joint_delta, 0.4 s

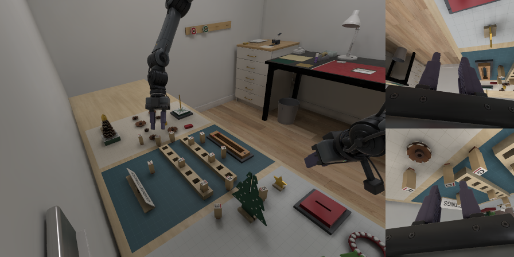R joints 33 55 -81 80 -16 1 47, 446 -286 79, 36 45 -82, -78 63 0, 33. L joints -2 53 -38 98 -68 -9 -17, 196 236 109, -28 -50 -82, 87 -50 1, 33. Torso joints 786. Base. Camera 697 416 505, -44 -73 -52, -83 55 -7

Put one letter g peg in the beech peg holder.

R497441495419505517480500
